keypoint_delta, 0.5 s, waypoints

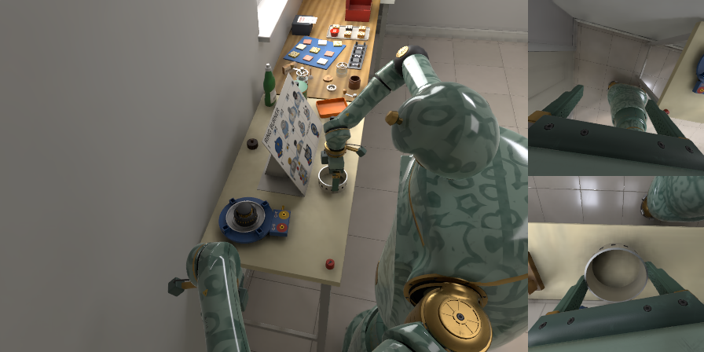R 166 1066 959, 0 100 -1, 0 -1 -100, 98. L -129 814 354, 0 100 0, 25 0 97, 110. Base. Camera 1102, -5 74 67, 100 7 0

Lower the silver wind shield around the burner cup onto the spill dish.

R500475500500501490500501510 L500500500 B500500500
